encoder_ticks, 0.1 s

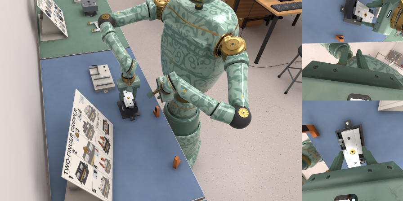R joints 87 23 -104 105 -128 90 -12, 400 -61 94, 1 1 -100, 94 -34 0, 56. L joints 64 49 -65 126 122 -89 -104, 328 92 202, -19 -53 -82, -28 -78 57, 25. Torso joints 396. Base. Camera 948 716 1040, -47 -52 -71, -78 62 7
3036,2308,865,3243,589,3067,1910,56,2776,2611,1303,3480,3439,1040,867,25,396,0,0,2048

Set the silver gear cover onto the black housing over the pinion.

3028,2306,862,3238,584,3060,1911,46,2776,2611,1303,3480,3438,1040,867,25,396,0,0,2048
